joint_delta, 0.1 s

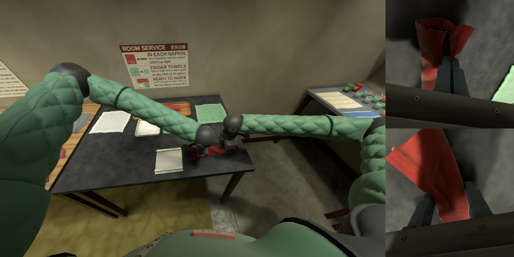R joints 67 61 -90 131 68 -82 -18, 540 -245 818, 0 1 -100, -100 1 0, 48. L joints 92 15 -115 125 56 -78 28, 544 -100 847, 38 -1 -93, 93 -1 38, 2. Torso joints 675. Base. Head -7 46. Camera 143 -14 1435, 69 -8 -72, -12 -99 0

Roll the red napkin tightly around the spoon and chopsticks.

R497500499500497502501499 L500500500500499500500498 B500500500 E500500
